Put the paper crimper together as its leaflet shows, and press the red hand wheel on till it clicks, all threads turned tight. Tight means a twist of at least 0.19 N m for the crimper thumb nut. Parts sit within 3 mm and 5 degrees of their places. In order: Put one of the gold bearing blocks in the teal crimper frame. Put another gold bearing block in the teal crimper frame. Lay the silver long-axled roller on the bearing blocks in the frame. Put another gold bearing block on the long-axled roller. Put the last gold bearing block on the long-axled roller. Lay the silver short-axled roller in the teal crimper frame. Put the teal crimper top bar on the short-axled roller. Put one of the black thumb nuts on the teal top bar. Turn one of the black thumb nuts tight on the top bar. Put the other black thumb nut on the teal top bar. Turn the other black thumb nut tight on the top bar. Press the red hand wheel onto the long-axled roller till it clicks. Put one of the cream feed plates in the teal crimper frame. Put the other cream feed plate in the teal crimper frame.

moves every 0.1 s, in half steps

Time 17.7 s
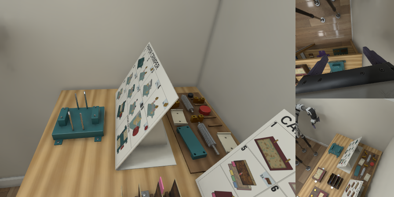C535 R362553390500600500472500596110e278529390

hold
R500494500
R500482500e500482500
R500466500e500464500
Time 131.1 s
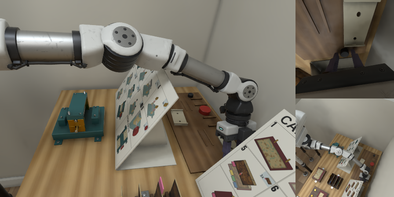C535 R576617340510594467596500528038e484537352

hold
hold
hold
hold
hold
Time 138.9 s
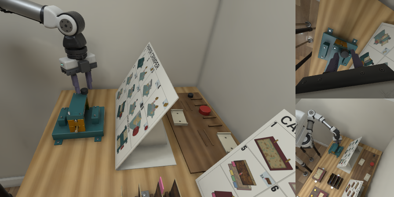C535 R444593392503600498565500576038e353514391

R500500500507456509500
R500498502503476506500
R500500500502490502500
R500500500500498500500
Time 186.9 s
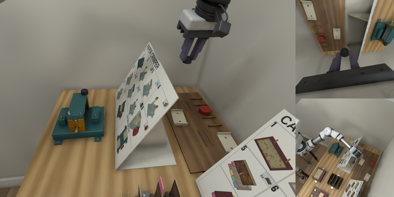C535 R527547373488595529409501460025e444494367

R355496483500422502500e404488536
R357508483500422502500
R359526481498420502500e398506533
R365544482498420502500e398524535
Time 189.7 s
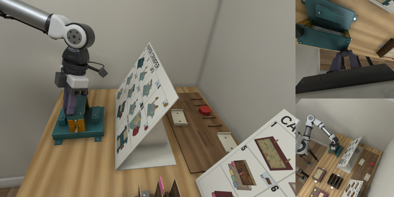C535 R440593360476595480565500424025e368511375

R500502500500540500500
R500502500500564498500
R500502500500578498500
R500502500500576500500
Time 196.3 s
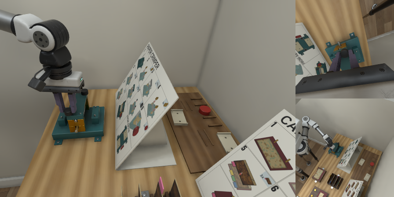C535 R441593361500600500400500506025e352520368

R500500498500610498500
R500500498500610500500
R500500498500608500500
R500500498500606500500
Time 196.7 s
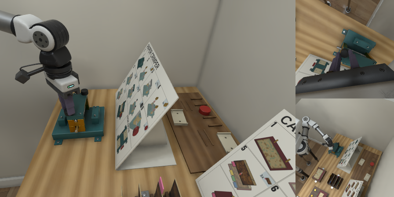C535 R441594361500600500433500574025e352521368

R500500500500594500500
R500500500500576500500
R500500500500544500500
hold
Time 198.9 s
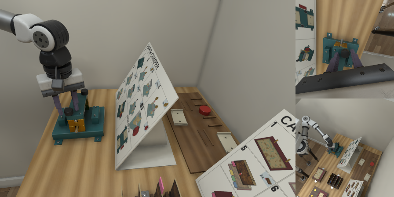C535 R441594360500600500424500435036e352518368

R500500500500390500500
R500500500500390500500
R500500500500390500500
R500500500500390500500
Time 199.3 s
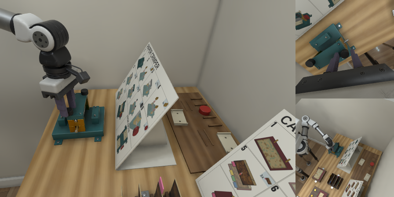C535 R441594360500600500492500400036e352516367

R500500500500392502500
R500500500500392500500
R500500500500390500500
R500500500500390500500
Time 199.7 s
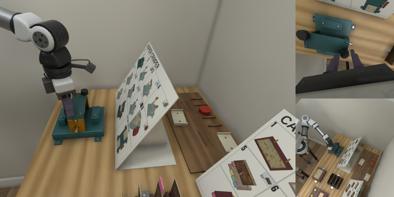C535 R441594360500600500564500423036e353513367

R500500500500390500500e502496498
R500500500500390500500
R500500500498390500500
R500498500498392500500
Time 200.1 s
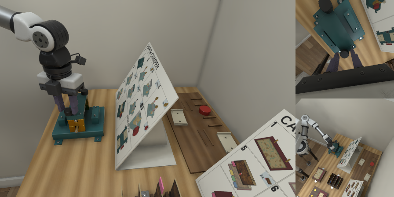C535 R441594360500600500599500490036e354512367

R500500500500392502500
R498500500500390502500
R500500500500392500500
R500500500500406500500
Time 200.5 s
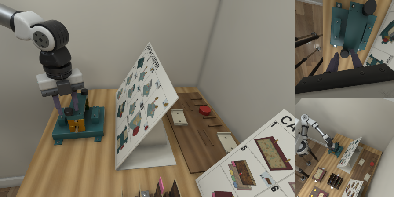C535 R441594360500600500578500562036e354509366

R500500500500426500478
R500500500500458500500e500502500
R500500500500490500500
R500500500500526500500
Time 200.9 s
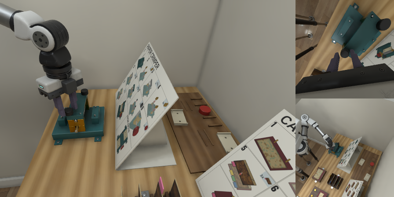C535 R441594360500600500554500584028e355508366

R500500500500554500500
R500500500500580500500
R500500500500598500500
R500500500500608500500
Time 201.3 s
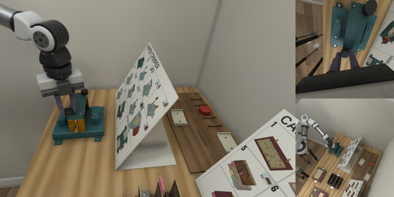C535 R441594360500600500588500547025e354509367

R500500500500610498500
R500500500500610498500
R502500500500610500500e495520505
R502500500500610498500
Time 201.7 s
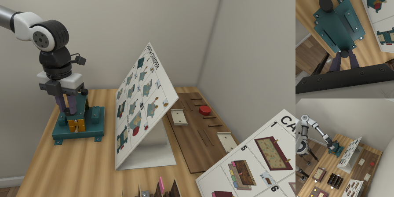C535 R441594360499600500596501472025e354512367

R502500500500610498500
R502500500500610498500
R502500500500610498500
R502500500500610498500
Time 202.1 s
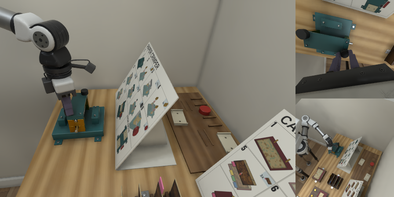C535 R440594360499600500549500413025e353514367

R502500500500610498500
R502500500500610498500
R502500500500610498500e496514499
R502500500500610498500
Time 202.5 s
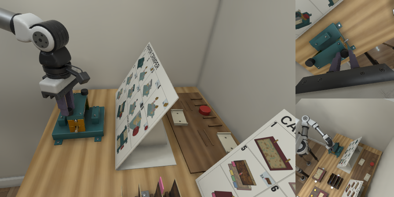C535 R440594360500600500473500404025e353516367

R502500500498610498500
R502500500500610498500
R502500498500610500500
R502500498500610500500e499516504
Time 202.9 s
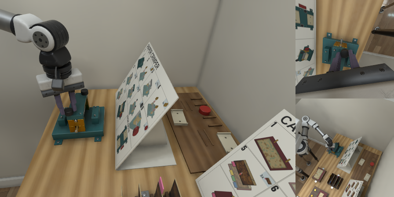C535 R440594361500600500413500450025e352518367

R502500498500610498500
R502500498500610498500
R502500498500610500500
R500500498500610498500
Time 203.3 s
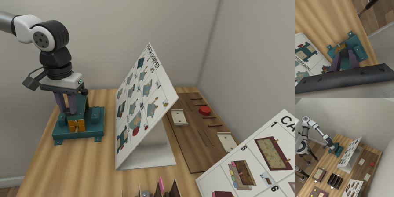C535 R441594361500600500403500526025e352520368

R500500498500610498500
R500500498500610500500
R500500500500608500500
R500500500500596500500e498514502
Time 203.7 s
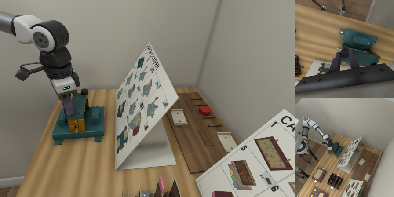C535 R441594360500600500449500586025e352521368

R500500500500576500500
R500500500500544500500
hold
hold
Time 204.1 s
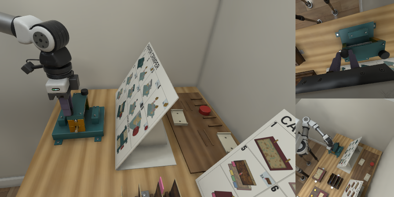C535 R441594360500600500482500598025e352522368

R500500500500500500500
R500500500500500500511
R500500500500498500500
R500500500500492500500
R500500500500472500500
R500500500500446500500
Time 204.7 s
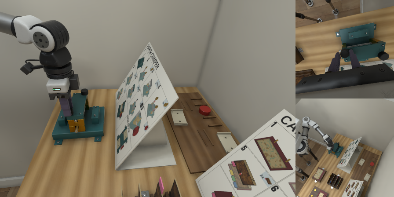C535 R441594360500600500474500597036e352522368

R500500500500420500500
R500500500498402500500
R500500500498392500500
R500500500500390500500
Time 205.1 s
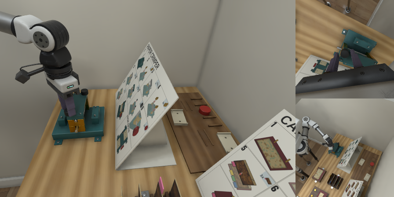C535 R441594360500600500421500562036e352521368

R500500500500390502500
R500500500500390500500
R500500500500390500500
R500500500500390500500
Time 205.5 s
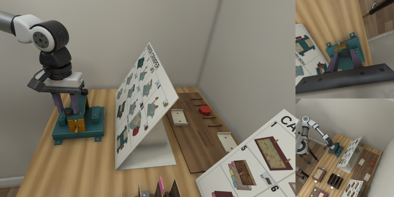C535 R441594360500600500401500488036e352519368

R500500500498390500500
R500500500498390500500
R500500500500390500500
R500500500500390500500
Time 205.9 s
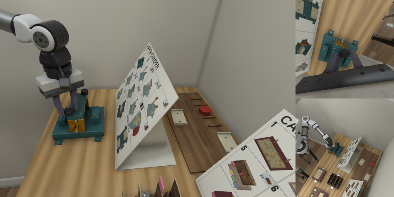C535 R441594361500600500438500422036e352518367

R500500498500390500500
R500500500500390502500
R500500500500390502500
R500500500500390500500
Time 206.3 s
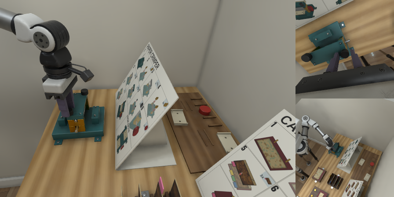C535 R441594360500600500510500401036e353515368

R500500500500390500500e496496497
R500500500500390500500
R500500500500390500500
R500498500500392500500
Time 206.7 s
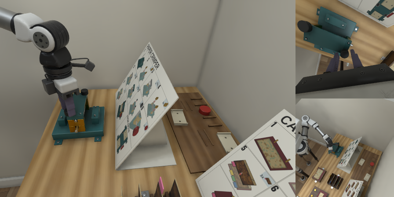C535 R441594360500600500577500437036e353514367

R500500500500392500500
R500500500500390500500
R500500500500390500500
R500500500500390500500e502496500
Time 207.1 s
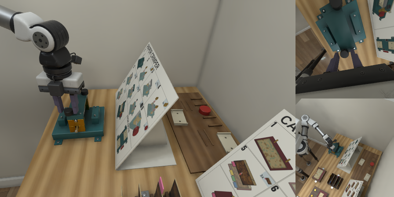C535 R441594360500600500600500509036e354511367

R500500500498390500500
R500500500498392500500
R500500500500406502500
R500500500500426502478
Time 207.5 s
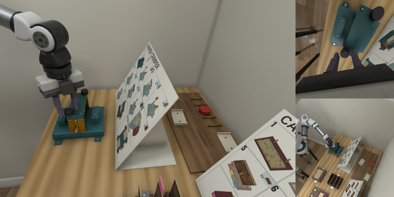C535 R441594360500600500568500574036e354510367

R500500500500458500500
R500500500500490500500
R500500500500526500500
R500500500500554500500
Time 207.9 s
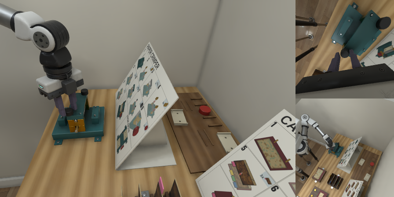C535 R441594360500600500559500581026e355509367

R500500500500580500500
R500500500500600498500
R500500500500608498500
R500500500500610498500
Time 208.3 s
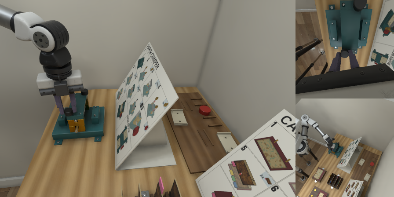C535 R441594360500600500596500529025e354511367

R500500502500610498500e494516499
R502500502500610498500
R502500500500610498500
R502500500500610498500
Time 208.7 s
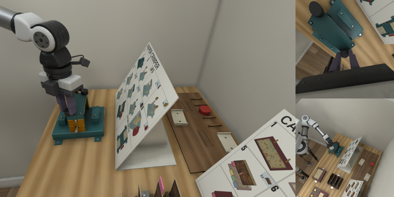C535 R440594360499600500588501453025e354513367

R502500500500610498500
R502500500500610498500e492518501
R502500500500610498500
R502500500498610498500
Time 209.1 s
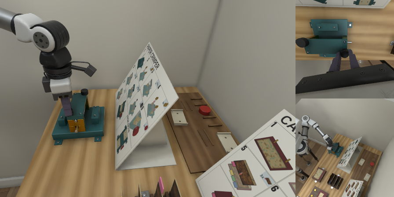C535 R440594360499600500530501405025e353515368

R502500500498610498500
R502500500498610498500
R502500500498610498500
R502500498498610498500
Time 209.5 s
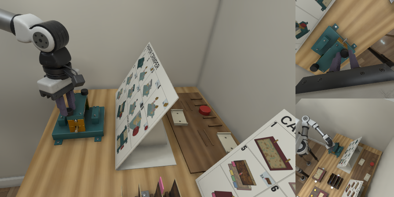C535 R440594361500600500455500411025e352517367

R502500498498610498500
R502500498500610500500
R502500498500610500500e499516504
R502500498500610500500
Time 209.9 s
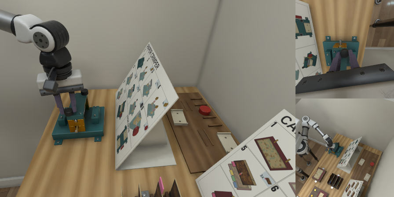C535 R440594361500600500405500468025e352519368

R502500498498610498500
R502500498498610498500
R500500498500610498500
R500500498500610498500
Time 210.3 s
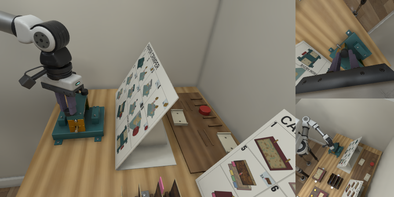C535 R441594361500600500410500544025e352520368

R500500498500610498500
R500500498500608500500
R500500498500596500500e498512502
R500500500500576500500
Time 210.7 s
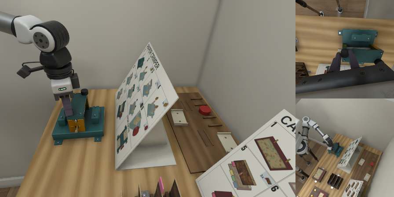C535 R441594360500600500463500593025e352522368

R500500500500544500500
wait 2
R500500500500500500500
R500500500500500500511
R500500500500498500500
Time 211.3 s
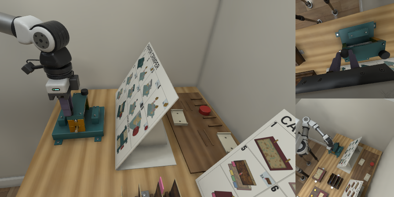C535 R441594360500600500482500598025e352522368

R500500500500492500500
R500500500500472500500
R500500500500446500500
R500500500500420500500
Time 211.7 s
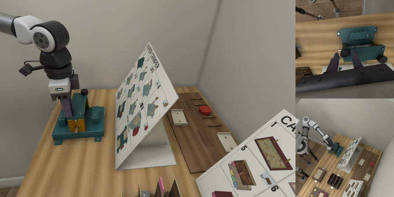C535 R441594360500600500464500593036e352522368

R500500500500402500500
R500500500498392500500
R500500500498390500500
R500500500500390500500
